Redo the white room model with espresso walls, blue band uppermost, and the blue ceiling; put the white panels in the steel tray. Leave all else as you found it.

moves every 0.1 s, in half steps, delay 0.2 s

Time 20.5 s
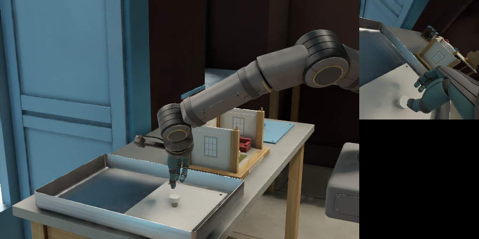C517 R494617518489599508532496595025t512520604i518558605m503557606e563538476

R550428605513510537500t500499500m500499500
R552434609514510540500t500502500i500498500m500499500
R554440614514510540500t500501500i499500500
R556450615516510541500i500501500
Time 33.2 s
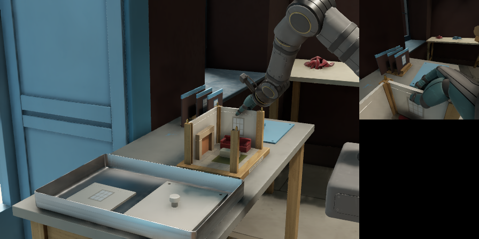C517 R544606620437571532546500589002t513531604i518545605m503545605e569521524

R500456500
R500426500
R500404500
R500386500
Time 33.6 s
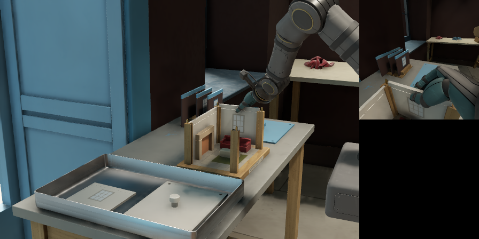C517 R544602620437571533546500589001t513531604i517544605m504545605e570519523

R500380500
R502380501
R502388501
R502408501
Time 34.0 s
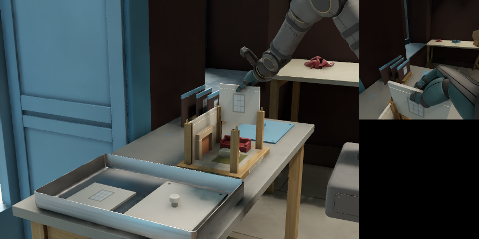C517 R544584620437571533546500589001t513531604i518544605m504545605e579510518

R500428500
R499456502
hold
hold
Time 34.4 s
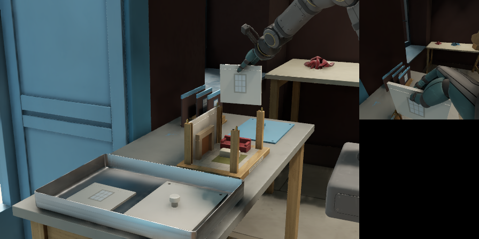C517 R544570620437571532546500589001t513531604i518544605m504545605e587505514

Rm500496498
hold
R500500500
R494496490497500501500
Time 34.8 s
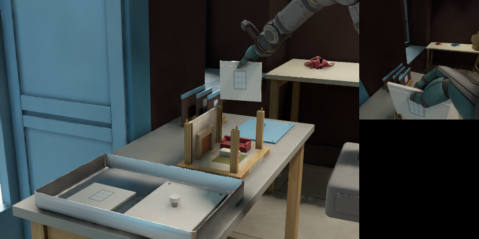C517 R544568620437571532546500589001t513531604i518544605m504545605e588504514

R479488474494500504500
R459480452488500507500
R439476429482500509500
R421480414477500511500
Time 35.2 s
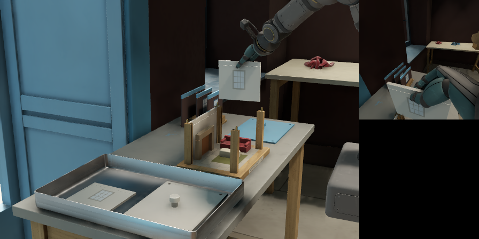C517 R542567617436571531546503589001t513531604i518544605m504545605e589504513

R410488406476500513500
R404496404473502514500
R400502402473500514500
R399504401473500514500e492506480
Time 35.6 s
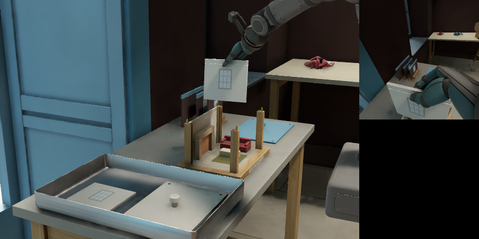C517 R529564604432569523546516587001t513531604i518544605m504546605e590503507

R400504402473500514500
R400506404473500514500
R400510404473500514500
R401520406473500514500t503517493i499488494m499496498
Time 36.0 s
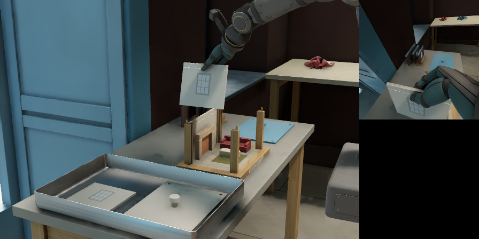C517 R513564587426566513544532584001t512531604i518544605m504546605e588504502

R402530409473500514500
R401542415473500514500
R402554418473498516500
R404564423473498516500
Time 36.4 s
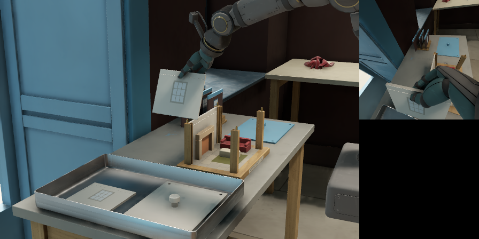C517 R496568572422562504542547578001t512531604i519544605m503546605e583506500

R408572428473500516500
R410578433473500514500
R410582433473500514500
R410584433473500514500
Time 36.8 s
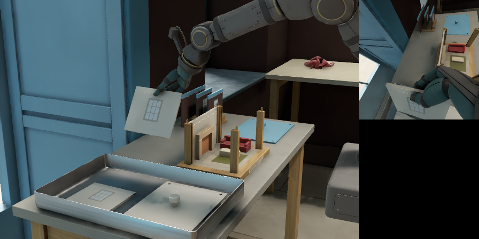C517 R482576560417556496537560571001t512531604i519544605m503546605e574512500

R410584433475500515500
R411584436475500515500
R411584436475500515500
R418586439475500515500t505517494i498488495m501495499
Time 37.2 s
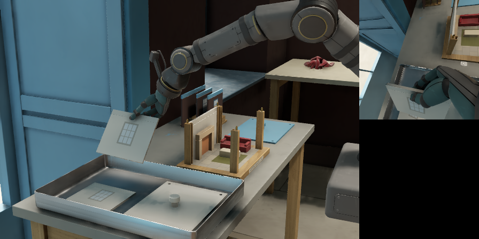C517 R465591547413547488532574560001t512531604i519543605m503546605e565522501

R428590446479500512500
R449592463484500510500
R472590480
R490582498
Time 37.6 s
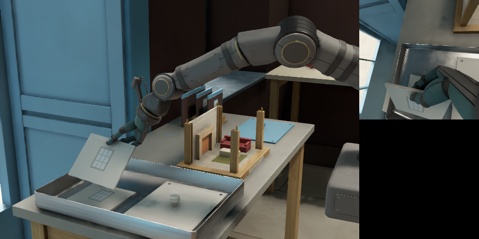C517 R451605537410539483526583549002t513531604i520543605m503547606e557535504

R499568506
R506556512
R508546515
R509542518t503518493i496487494m500497498
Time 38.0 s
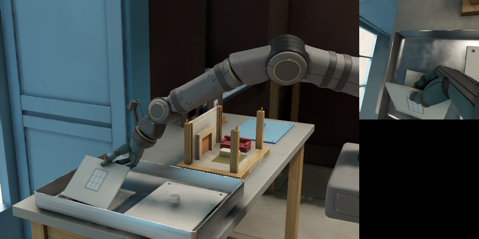C517 R449619536409537482525585547001t514531605i520543605m504546606e553545506

R510536520
R509530518t501509497i498493497m500499500
R507518512t500499500i501499500m500500501
Ri501500499m500501500
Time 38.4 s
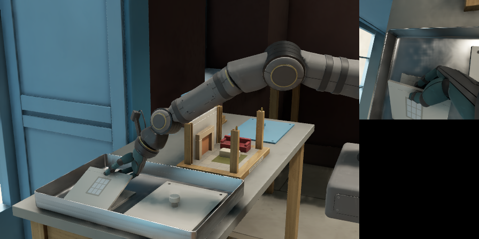C517 R450626538409537481525585547001t515531605i519545606m504544605e552548509

Rt499498500i501500499m500502500
Rt499498500i501501499m500503500
Rt499497500i501502500m500504500
Rt499494500i500507500m500507500
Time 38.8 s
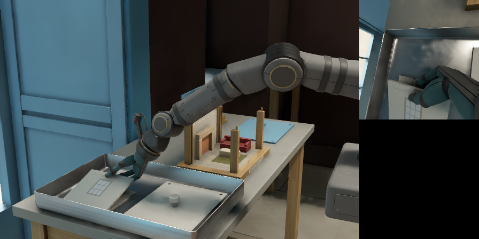C517 R451627540409537482525585547005t515528605i520547606m504546605e552549510

Rt498496500i499508500
Rt498499500i497507499
R505498509
R514496527t499502500i497502500
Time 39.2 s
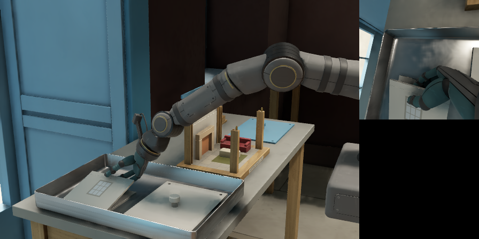C517 R451627540409537482525585547016t514524605i521552605m504552605e552549510

R522490546t500500499i497502500m500502500
R529478556t500499500i498501500
R530456554t500499500i500498500
R527422541i502498500
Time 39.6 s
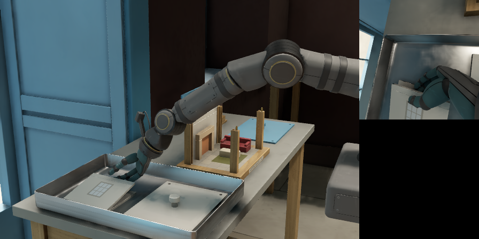C517 R453627543409537482525585547018t513525605i517557605m503554606e552548512

R527402533502496501500
R535402528510486502500
R544416528517476506500
R555434528523468507500
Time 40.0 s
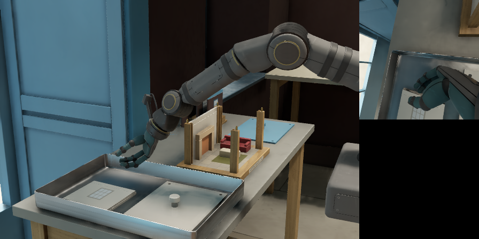C517 R458615551409536481524585548019t513524605i518556605m503555606e556539516

R562444527527464508500
R567450527529462509500
R567452527529460509500
R567452527529458509500
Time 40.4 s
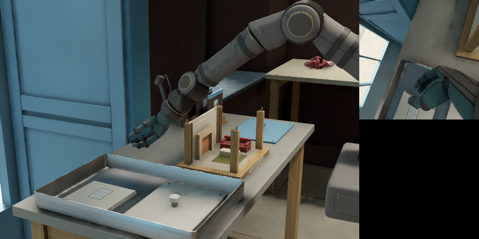C517 R467604555412536470511578561019t513524605i518555605m503555606e565526523

R566454529531458510500
R565458531531458510500
R562462536531460510500
R559466544529460509500
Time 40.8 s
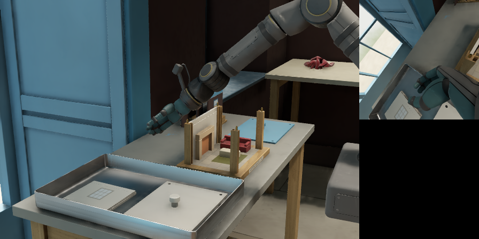C517 R478597559418538457492567574019t513524605i518555605m503555606e579519536

R556472549528460511500
R554478554528460511500
R551486560530460512500
R549492565531460510500
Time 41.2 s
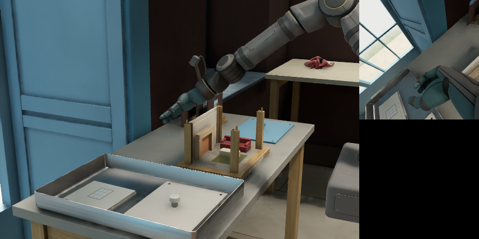C517 R488592565427542446471553580019t513524605i518555605m503555606e593518547

R546498571529460509500
R544502574529460509500
R544504574528460511500
R544506574528462511500
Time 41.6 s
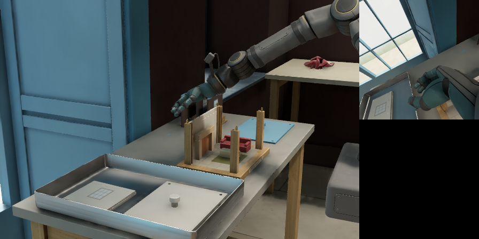C517 R496591575438548438451537579019t513524605i518555605m503555606e603524556

R544506574528462511500
R543506573529462509500
R541506573529460509500
R541506573531460510500
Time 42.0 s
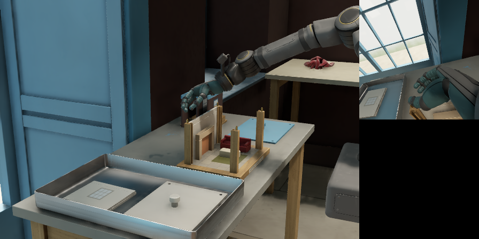C517 R503592587449555434432522570019t513524605i518555605m503555606e609533563

R540508570529462509500
R537512562529464509500
R530526549523470507500
R521548534515480505500
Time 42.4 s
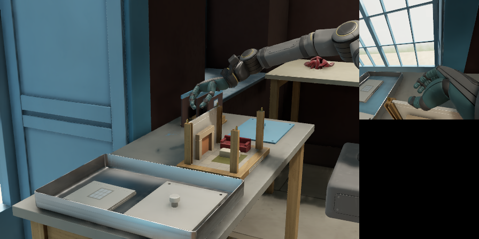C517 R510593599460564434418507556019t513524605i518555605m503555606e610543567

R514562522
R507562512
R503548504
R500530500
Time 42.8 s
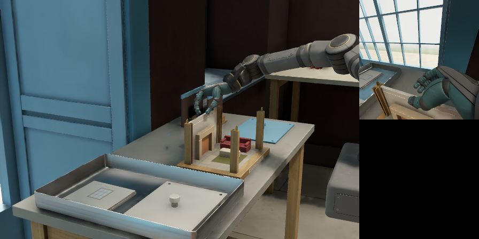C517 R514601604466568435412500547019t513524605i518555605m503555606e606551568

hold
hold
hold
R500498500
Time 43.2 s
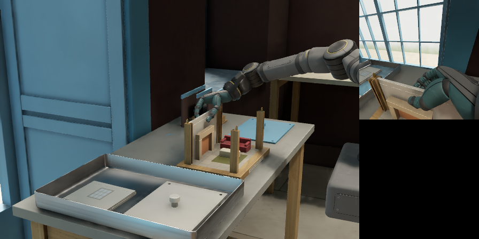C517 R514606605466568435412500547019t513524605i518555605m503555606e606555569

Rt500503500i500499501m500497500
Rt500506500i500496501m500494500
Ri500495500
Rt500505500i500493500m500494500
Rt500505500i500493500m500494500
Rt500505500i500494500m500494500
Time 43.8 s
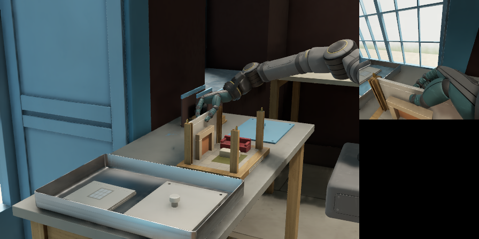C517 R514606605466568435412500547011t513528605i518553606m503550606e606555569

Rt500501499i500493499m500499499
Rt500507497i499495498m500497498
Rt501514494i499492496m500495496
Rt502519492i499489494m500493496
R500496500t502518493
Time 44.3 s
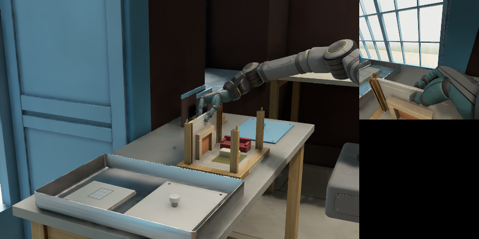C517 R514606605466568435412500547003t513531605i518546606m503547606e606555569

R500480500m501494497
R500458500i498490496e507482499
R500430500e510472498
R500406500e507458494
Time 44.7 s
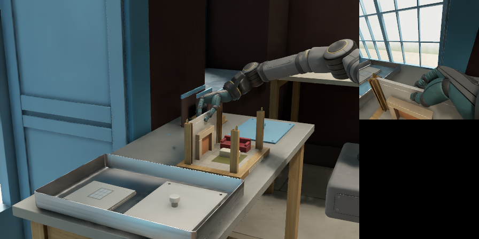C517 R514606605466568435412500547001t513532604i519545605m503546605e606555569

R500386500
R500378500
R500378500
R500386500
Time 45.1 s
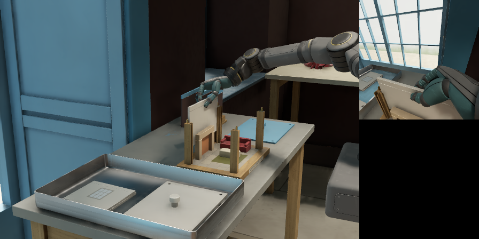C517 R514592605466568435412500547001t513533604i517546605m504546605e607549568

R498404499
R498426499
R500452500
hold
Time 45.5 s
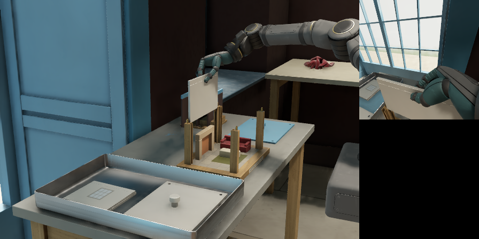C517 R514573605466568436412500547001t513533604i517546605m504546605e606541566

hold
hold
hold
hold
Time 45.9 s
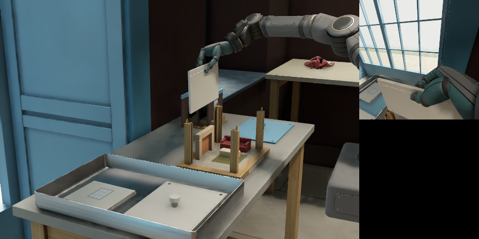C517 R514568605466568435412500547001t513533604i517546605m504546605e605539565

hold
R499500497
hold
R501500498
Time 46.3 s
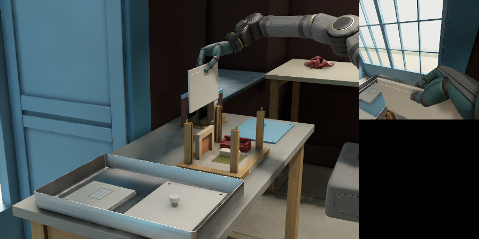C517 R514568605466568435412500547001t513533604i517546605m504546605e605539565

hold
hold
hold
R489494486495506497500
R478488472488514497500
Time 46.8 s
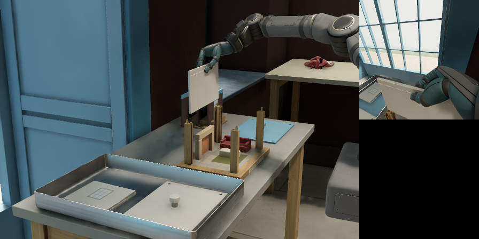C517 R514568605466568435412500547001t513533604i517546605m504546605e605539565

R462482453483522494500
R453482440477530492500
R443486433475534492500
R436492430473538492500
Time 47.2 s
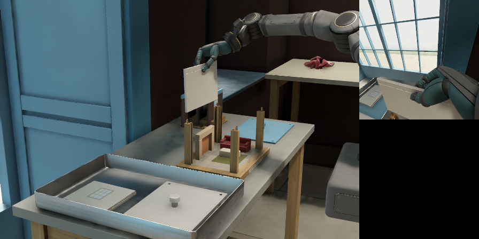C517 R511566601463566434415504552001t513533604i517546605m504546605e607535563

R431498430471538491500
R430502429471538491500
R429508431471538491500
R429512431471538491500
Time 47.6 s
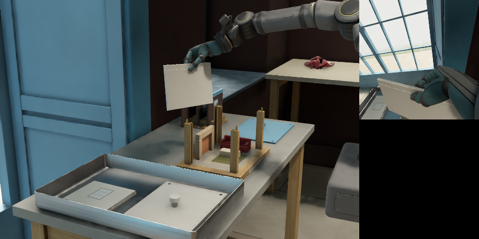C517 R501564590453558434427516566001t513533604i517546605m504546605e606527558

R431520432471540491500
R434526433471540491500
R438534435473538492500
R440540436473538492500
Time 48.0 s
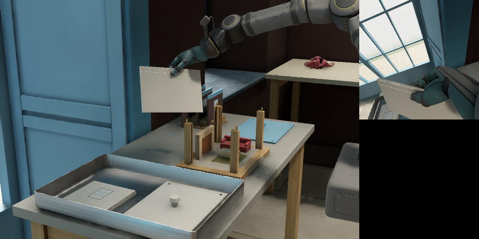C517 R489566579442550436444532576001t513533604i517546605m504546605e600520552

R441548437471538491500
R441552437471538491500
R443558438472540489500
R445560439472540489500
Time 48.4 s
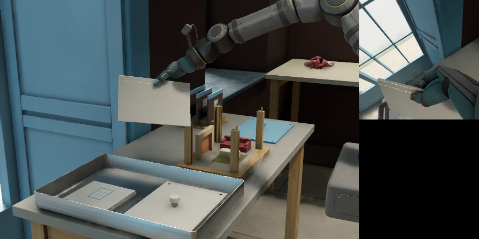C517 R479572568431543442463547580001t513533604i517546605m504546605e591517545

R445560439472540489500
R444558440471538491500
R443558438471538491500
R443558438471538491500
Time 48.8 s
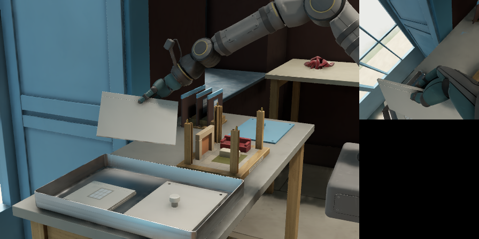C517 R469582559421539452483561577001t512533604i517546605m504546605e579518535

R444558436473538492500
R444558436473540492500
R444558436473540492500
R446558437473538492500
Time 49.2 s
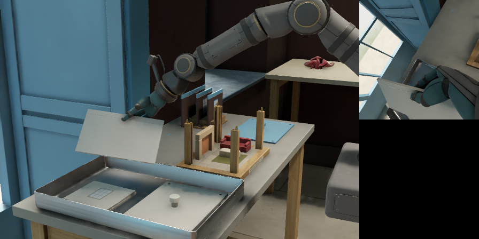C517 R459592549414536463502574568001t512533604i517546605m504546605e567523524

R453564445475532492500
R462570455479526492500
R477578474486518496500
R490580489
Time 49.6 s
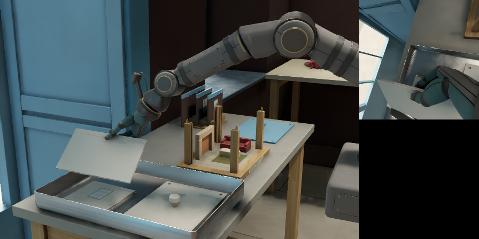C517 R451601541410536475518581555001t512533604i517546605m504547605e558534513

R500572500
R505562509
R507550514
R510544516
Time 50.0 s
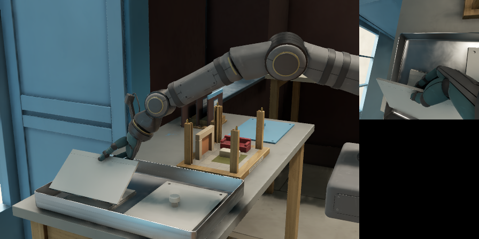C517 R447613536409537481525585547001t512533604i517546605m504547605e553544511

R511538519
R511534519t501513495i500492497m500495498
R508524515t500504499i500497499m500499500
Rt499499500i500499500m500501500
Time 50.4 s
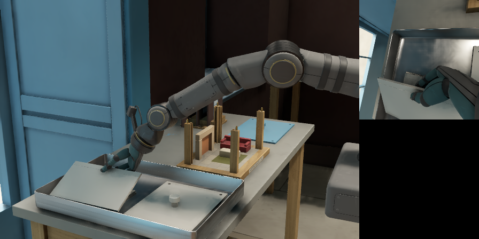C517 R448623538409537481525585547001t513533604i517547606m504546605e552548513

Rt499498500i500500499m500502500
Rt499498500i500501499m500502500
Rt499497500i500501499m500503500
Rt500495500i500505500m500505500
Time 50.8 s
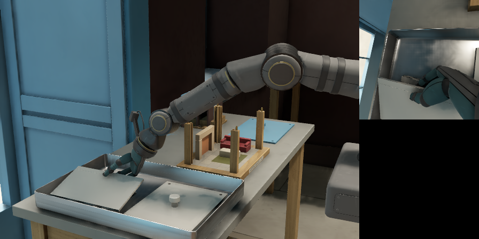C517 R449626540409537481525585547004t513531604i517549606m504547605e552550514

hold
Rt500497500i500504500m500503500
hold
hold
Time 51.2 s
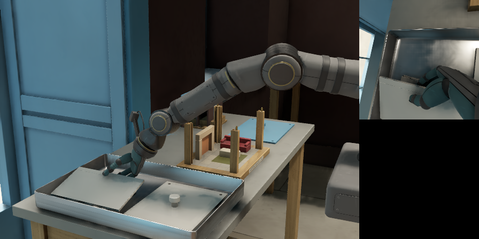C517 R449626540409537481525585547013t513527604i517553606m504552605e552550514

R501498503
Ri501499499
Ri501498499
hold
R502498501i500498500
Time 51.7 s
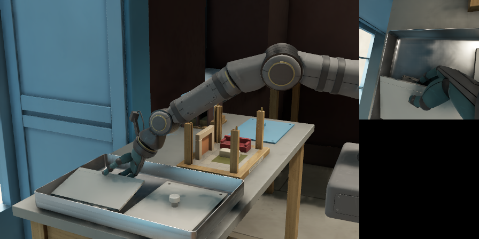C517 R449626540409537481525585547016t513526604i518555605m504553605e552550514

Ri500498500
hold
R506498510i500498500
R516496527i499498500
R523490544t500498500i499500500m500502500
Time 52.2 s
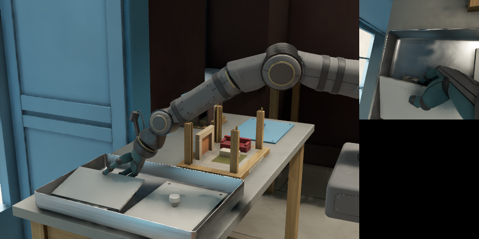C517 R449626540409537481525585547015t513526604i518554605m504553605e552550514

R529482556
R526460552i500501500
R522432542
R519404529i500501500e528432516
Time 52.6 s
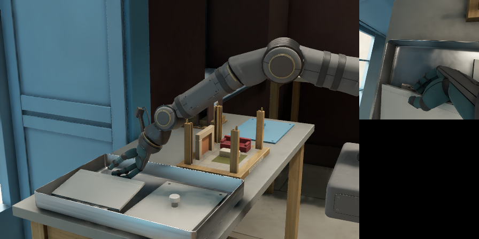C517 R453624547409537482525585547017t512524604i517553605m503555605e554547518

R522384524
R529374523
R537372524
R543374525
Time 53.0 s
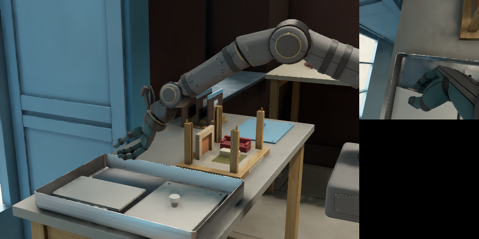C517 R456609552409536481524585547018t512524604i517554605m503555605e558537521

R547374527
R546378524
R544382523
R541396522
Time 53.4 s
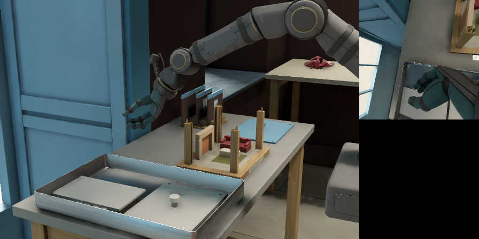C517 R463589556409537482524585547018t512524604i517554605m503555605e566523521

R533414518
R523440513
R512466508
hold
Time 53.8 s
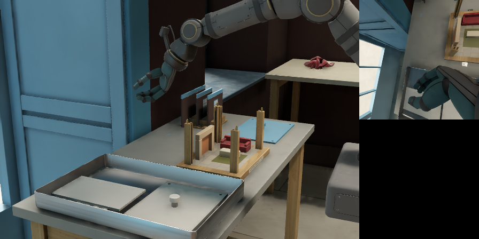C517 R469574559409537482525585547018t513524604i517554605m503555605e574515520

hold
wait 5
R499502502
hold
hold
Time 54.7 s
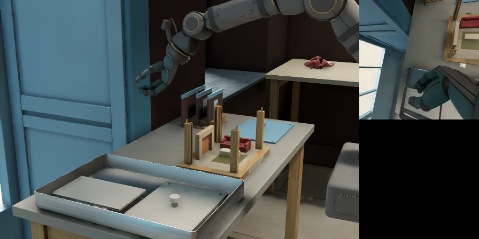C517 R470569560409537481525585547018t513524604i517554605m503555605e576513519

hold
hold
B500498500
B501493500
B502486500
